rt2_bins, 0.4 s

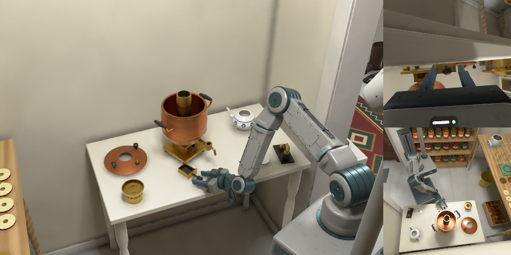R 635 98 20, 91 16 -39, -17 98 0, 50. Base. Camera -346 1021 1356, 58 -52 -62, -67 -74 0

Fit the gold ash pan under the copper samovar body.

0 128 128 127 128 128 128 232 128 128 128
